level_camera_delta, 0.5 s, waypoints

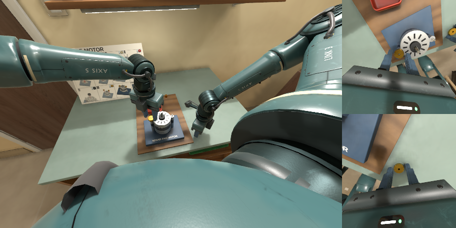R 134 487 297, 0 100 1, 54 -1 84, 34. L -85 369 300, 0 100 0, 91 1 -42, 34. Base. Head -29 50. Camera 506, 0 76 64, 100 0 0

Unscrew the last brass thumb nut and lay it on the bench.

R504445507500527500540 L500509500500401500483 E500500
